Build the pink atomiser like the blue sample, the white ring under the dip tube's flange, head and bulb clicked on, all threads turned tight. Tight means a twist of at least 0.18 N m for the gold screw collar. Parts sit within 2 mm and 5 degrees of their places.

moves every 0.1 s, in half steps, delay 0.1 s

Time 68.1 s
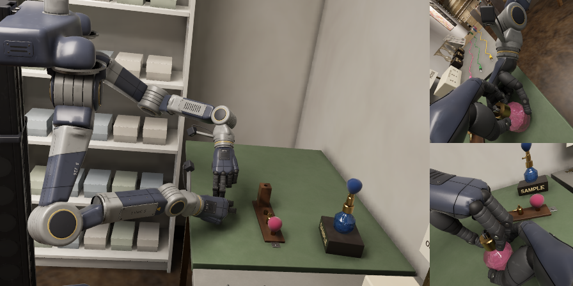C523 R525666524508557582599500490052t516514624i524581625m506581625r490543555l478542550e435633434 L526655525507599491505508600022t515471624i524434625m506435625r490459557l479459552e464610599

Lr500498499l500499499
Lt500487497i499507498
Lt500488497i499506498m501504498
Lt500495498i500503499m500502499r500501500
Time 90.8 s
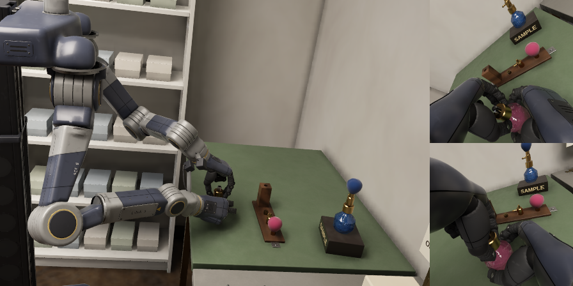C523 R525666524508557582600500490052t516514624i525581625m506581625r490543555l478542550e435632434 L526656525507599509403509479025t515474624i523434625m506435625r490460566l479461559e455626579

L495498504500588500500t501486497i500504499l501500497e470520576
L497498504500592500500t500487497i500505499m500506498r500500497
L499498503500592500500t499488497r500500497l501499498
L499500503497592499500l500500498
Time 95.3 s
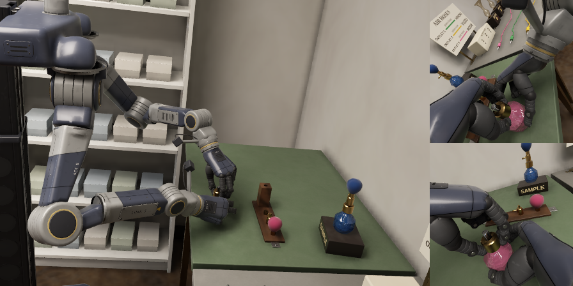C523 R525666524508557582600500490052t515514624i524581625m506581625r490543555l478542550e435632434 L526656525511599498436509577021t515470624i524433625m505436625r490460563l479460557e452624601

L497498499500534500500l501500498
L498498501500548500500i497519493m501515493r500500497l500500498
L498498501500552500500m501514494r500500497l500500498
L496498500498550501500
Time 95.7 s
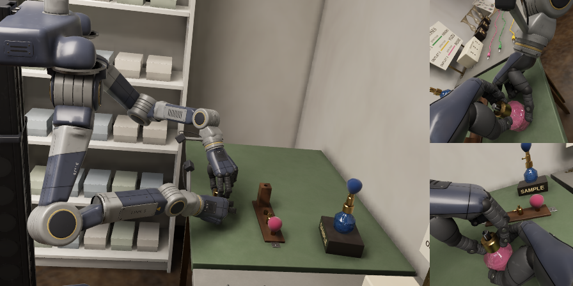C523 R525666524509557582599500490052t515514624i524580625m506581625r490543555l478542550e435632434 L526656525510599496458508591020t520470624i524432625m505438624r490460560l479460555e454621602

Rt500533492i499485498m501486498 L495498498498548501500t497468486m500512494r500499497l500499498
L496498500500544500500
L494498501500540500500t493469486i497521493m501511495l500499498
L494498501500530500500
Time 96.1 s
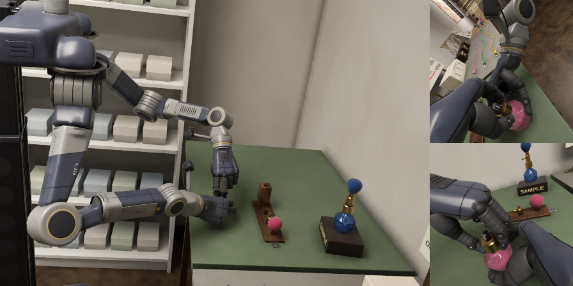C523 R525666524509557582599500490052t515513624i524580625m507580625r490543555l478542550e434633434 L526656525508599492490509599018t524469624i524432625m505440624r490459557l479459552e460617599

Lt490469486r500499499l500499499
hold
hold
R498498501500500500500 L498498501500500500500t488469486m500510495r499499499
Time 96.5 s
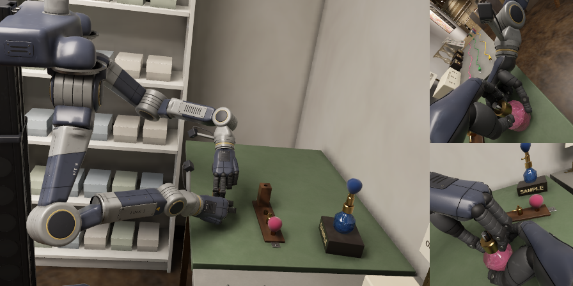C523 R525666524509557582599499489052t515513624i525580625m507580625r490543555l478542550e434633435 L526656525508599491499509600018t524469624i524432625m505439624r490458556l478458551e462615598

hold
hold
Lt489469486r500499500
R498498501500500500500 L498498501500500500500
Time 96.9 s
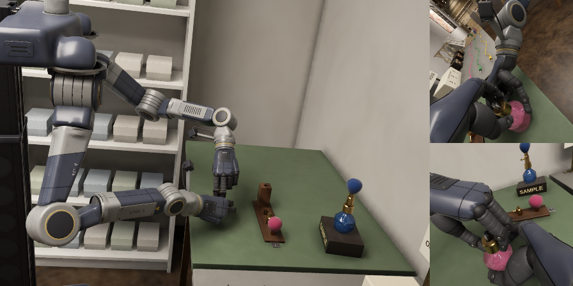C523 R525665524510557582599499489052t515513624i525580625m507580625r490543555l478542550e433633435 L527656525508599491498509600017t516468623i524432625m505440623r490458556l478458551e462615598

Rt502533492m499486497 Lt498472488m501509497
Lt513477490i497518494m500510496
Lt515482493i497517495
R500500496 L495500504m499510496
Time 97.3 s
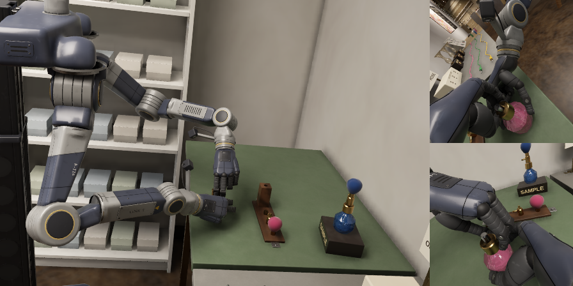C523 R525665524510557582599499489052t513513624i525579625m507580625r490543555l478542550e433634436 L527656524508599490498510599000t504455618i524437625m506445622r490457556l478458551e462615597

R500502496t502518498i498493499m500493499 L494500505t513487495i498513496m500504498
R499506498499496503500t500501500i500501500m500499500 L492500506503502501500t511511504i500495501m501486503r500502504l500500502
R499508498t500499500i500502500m500502500 L491488504t506535506i502475501m501467504r500503508l501503505
Rt500498500i500503500m500503500 L493464503501502502500t506544505i502468500m500463504r500502506l501502504
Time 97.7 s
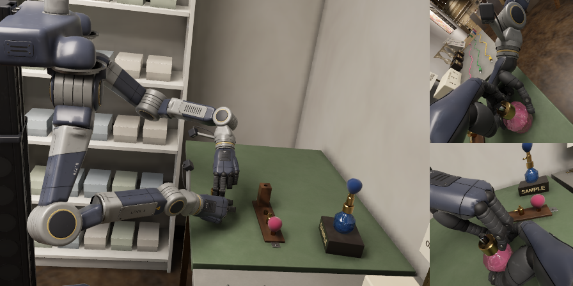C523 R525666524508557582600500491055t514510624i525580625m508581625r490543555l478542550e435633434 L526655525508599491500509600005t508458620i524435626m506440624r490458558l478458552e462615597

R499494489t499499500i500504500m500504500 L495452504498496501500t505545501i499471499m500471501l501502506
R495476471t500493500i500508500m500507500r500499502l500499501 L496456506495490498500t505526498i498486498m500484498r500500502
R492462455t501487500i499515500m499514500r500498506l501498505 L494472510491482500500t504510499r500500502
R492454446499500498500t501489500i499511500m499510500r500499504l500498504 L492486515485472501500t501500501m500498499r500500502l500500502
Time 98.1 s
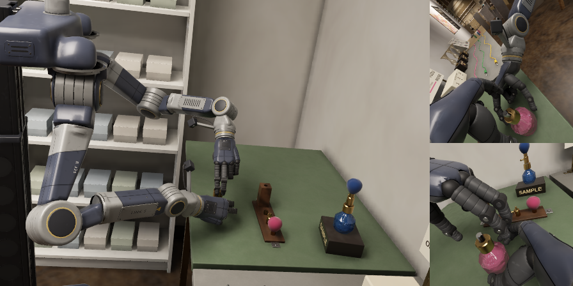C523 R525662518508557582600500491071t513504624i525589626m507590626r490542558l478541552e435627427 L525646526508599488492513599088t515506623i524403625m507403625r490460564l479461559e461615601

R505454455492498497500t501494500r500497504l501498506 L491494518483468501500t500497501r500500502l500500501
R526460476483496497500t501499500r500499505 L491498519483468501500
R542468496474494497500l501500504 L493500519481468502500e454536520
R552474502467492496500l500500502 L495502518481468502500
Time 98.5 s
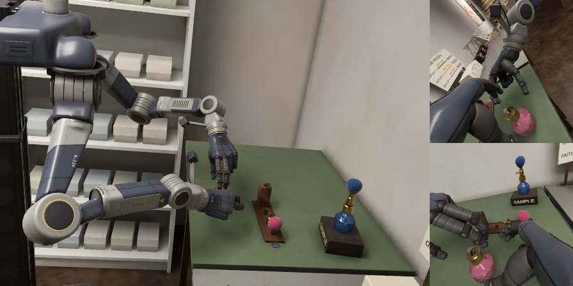C523 R528655511507564576600498493082t515498624i524595625m507595626r490540563l479539557e438621422 L524646529511597478471524593086t515504625i524403625m507403625r490460566l479461560e453621604

R554480506464492495500r500500502l500500502 L492502517482468504500
R550484507464492495500 L492502515481468507500
R546486509464490495500r500500501 L492502515481470507500
R546488509464490495500e592456512 L493502514481470507500
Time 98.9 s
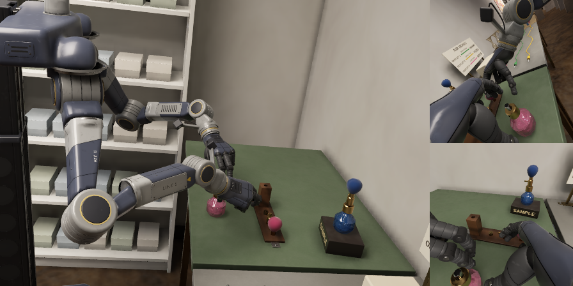C523 R540651512504582557600494501082t515498624i524595625m506595626r490540566l479539560e456619424 L523646532514594467449535578086t515503624i524403625m507403625r490460566l479461560e442629606

R547488511465490497500e590450517 L493502514481470507500
R547490511465490497500e586450523 L493502514481470507500
R548494513465490497500e583448530 L493502514480470509500
R550494512466488498500 L493504514478472510500
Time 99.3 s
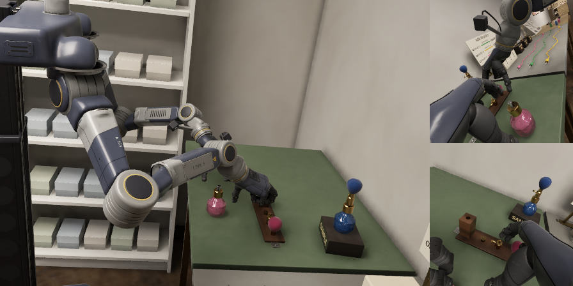C523 R553650513503595530599493512082t515498624i524595625m506595626r490540566l479539560e480606429 L522647534518588456428542556086t515503624i524403625m507403625r490460566l479461560e429638602

R552498513467488500500 L493504514481472511500
R556502516467488500500 L493504512481472511500
R549510515470490501500 L493502512479472512500
R534522511478492499500 L493504514478474515500
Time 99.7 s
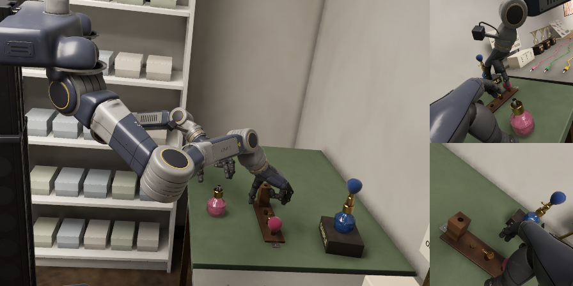C523 R563651515500600509598498522082t515498624i524595625m506595626r490540566l479539560e491598437 L522647537520583448417542535086t515503624i524403625m507403625r490460566l479461560e422641598

R518524505487496500500 L493504514478474515500
L493504512478474515500
R500500500499500498500 L493504512478474515500
L493504514479476517500
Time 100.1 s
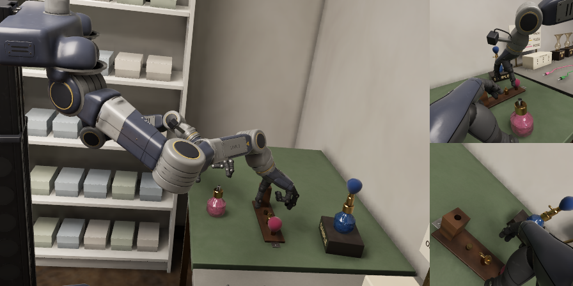C523 R567654515499600500597501524082t515498624i524595625m506595626r490540566l479539560e496596444 L521648539522576438407536511086t515503624i524403625m507403625r490460566l479461560e414644592

L493506512479476517500
L493506514479476517500
L493506514478478519500
L492508515478480519500
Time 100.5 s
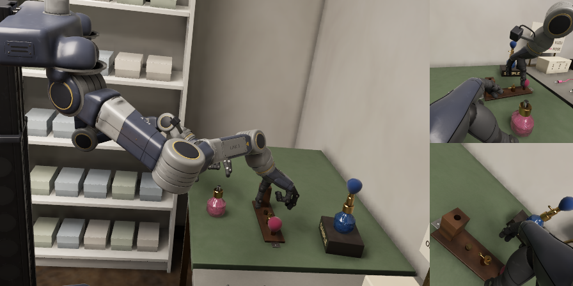C523 R567654515500600500597500524082t515498624i524595625m506595626r490540566l479539560e496596444 L520649542525568431403523488086t515503624i524403625m507403625r490460566l479461560e409646587

L492510515478480519500
L493512514478480519500
L497514504481484516500
L502516490489490510500
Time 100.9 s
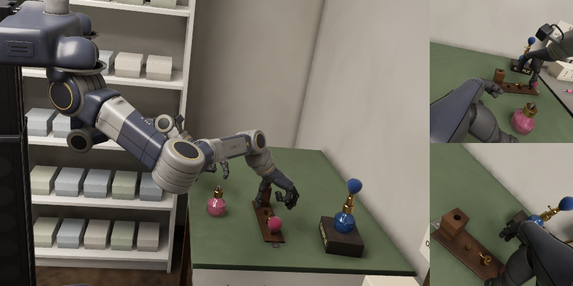C523 R567654515500600500597500524082t515498624i524595625m506595626r490540566l479539560e496596444 L519651545527559424405505471086t515503624i524403625m507403625r490460566l479461560e405646584

L503512488496496506500
hold
L497500499500500500500
hold
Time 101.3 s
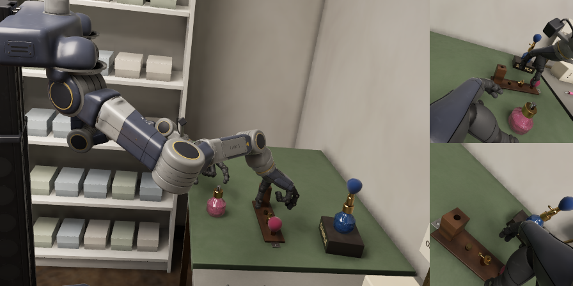C523 R567655515500600500597500524082t515498624i524595625m506595626r490540566l479539560e496596444 L520654543527558423405500468086t515503624i524403625m507403625r490460566l479461560e406646584

hold
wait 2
Rt500499500i499502500m499494499
Rt500496500i496505500m498473491
Rt500492499i493508499m499457474
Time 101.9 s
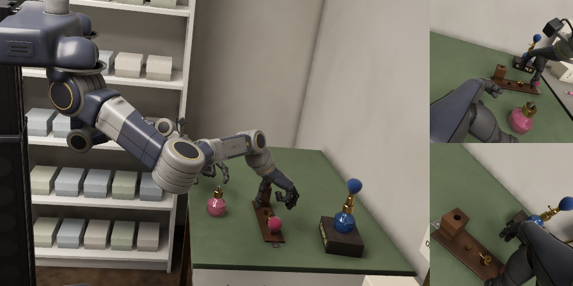C523 R567654515500600500597500524082t515497624i523597625m506592625r490540566l479539560e496596444 L519654542527558423405501468086t515503624i524403625m507403625r490460566l479461560e405646584

Rt500491499i493508499m500459458
Rm501474459
Rm500490478
Rm501497490
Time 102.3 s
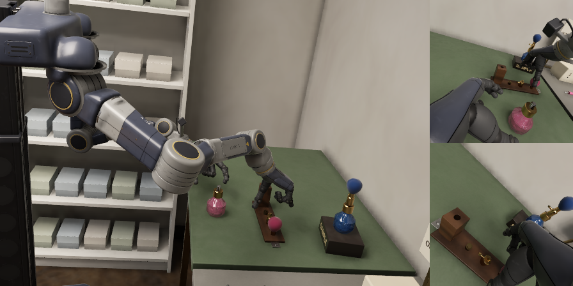C523 R567654515500600500597500524071t515488623i516604624m506544579r490540566l479539560e496596444 L519653542527558423405501468086t515503624i524403625m507403625r490460566l479461560e405646584

Rm500499496
Ri499502499
R497500499t500511501i499494501 L499502498t500499500i500502500m500501500
R497504499t500516501i499488501e503496501 L502506490t500488501i500507501m500506500r500500499l500500499
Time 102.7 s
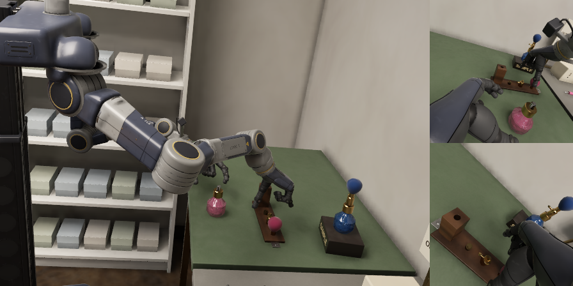C523 R567655515500600500597500524068t515490623i515602625m506543575r490540566l479539560e496596444 L520654542527558423405501468085t515503624i523403625m507403625r490460566l479461560e405646584

R496510502t500515499i500488501 L504510485t500497500i500502500m500501500r500500501l501500500
R496512502t500511493i500493499 L506516480498498501500t500486501i500508501m500507500r500500499l500500499
R498512501t501512486i500493491 L508520474t500503499i500499500m499500500r500500501l500500501
R498514501t501510484i500491485 L508522470
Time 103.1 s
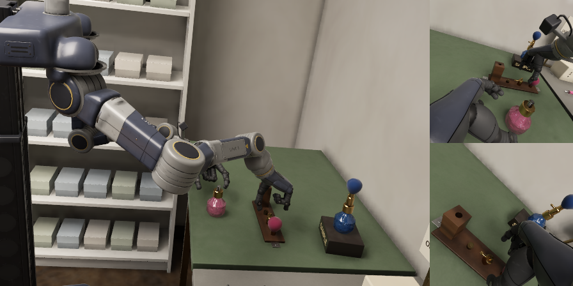C523 R567657515500600500597500524042t515509618i515588625m506543575r490540566l479539560e496596444 L521657538527557423406500467069t515493625i523410626m506409625r490460566l479461559e407646585

R496516502t501510488i501490483 L510522469m500498500
R496516500t501512494i501491489 L510522469
R498516501i502490495 L507520472
R498514501t501511500i501490499 L505516478
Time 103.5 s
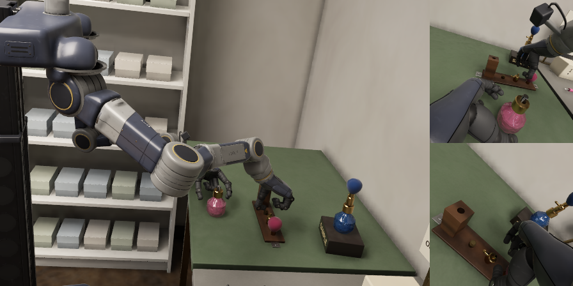C523 R567661515500600500597500524024t517521607i516576608m506543575r490540566l479539560e496598445 L524662532527557422406500467077t515499624i524407626m506407625r490460566l478461560e410646586

R498512501t500502500i500499499 L505512482
R498510501t500501499i501496498m500500498r500500499l500500499 L504510485
R496510502t500497500i501495500m500501500r500501500l501500500 L501508488
R496508502t501500500i500496501 L500506491
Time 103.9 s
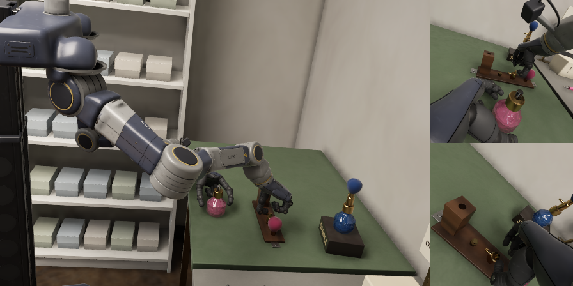C523 R567664515500600500597500524015t517526606i517570606m506543574r490540565l478539559e496600445 L525665527527557423406500467078t515499624i524407626m506407625r490460566l478461560e413646586

R498506501t500502500i500497501m500500501r500500501 L500504496
R498506501t500504500i500498500 L499500498
R498504501t500505498i501494498m500500499r500500499l500500499
R497504499t500500501i500499500m501500500r499500500l499500500
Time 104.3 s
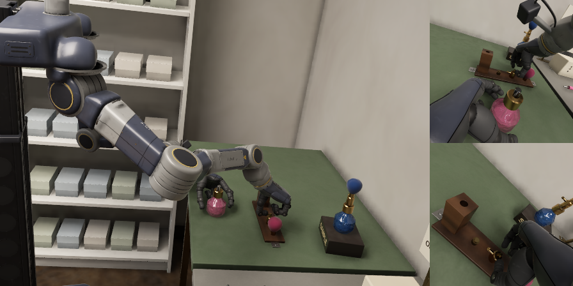C523 R567666516500600500597500524012t517528606i517566608m506543574r490540566l479539560e495601446 L525666526527557423406500467078t515499624i524407626m506407625r490460566l478461560e413646587

R497504499t500502499i500497499
R498504501t501507497i501493497m500500497r500500498l500500498
Rt500501500i500501501m499500500r501500500l501500500
R496500502t500498501
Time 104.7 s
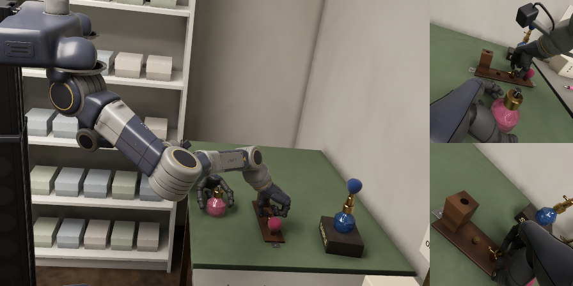C523 R567667515500600500597500524004t518533604i518560605m507543573r490540565l478539559e495601446 L525666526527557423406500467078t515499624i524407626m506407625r490460566l478461560e413646586

R496500500m500500502
R497500499
Rr499500500
hold
hold
